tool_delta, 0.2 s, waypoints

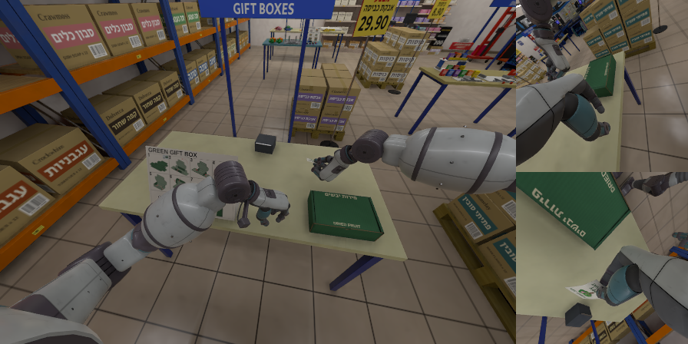R 255 502 557, -24 42 88, -39 78 -48, 0, tips 21 51 152, 25 65 154, 9 56 79. L 51 545 307, 0 100 1, -94 1 -33, 12, tips 22 -35 153, 23 -81 155, 9 -54 93. Base. Head 8 45. Camera 1500, 0 71 71, 100 0 0

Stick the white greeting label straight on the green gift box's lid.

R533503460498499499500t504529486i506471485m500499500 L499500499500500500501t500500500i500500499m500500499 B500500500
